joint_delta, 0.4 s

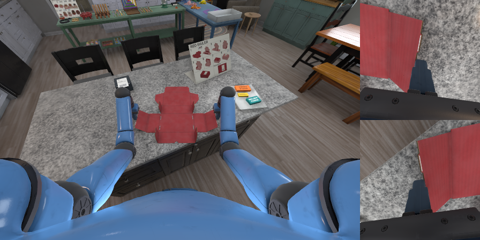R joints 5 31 81 0 -112 -6, 604 -264 1076, 0 -1 -100, -1 100 -1, 0. L joints 11 31 80 0 -112 -10, 598 316 1075, 0 0 -100, -1 100 0, 0. Torso joints 843. Base. Head 0 55. Camera 101 0 1758, 57 0 -82, 0 -100 0

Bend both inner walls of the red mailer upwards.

R541495424532576466501 L541501415533576467500 B500500500
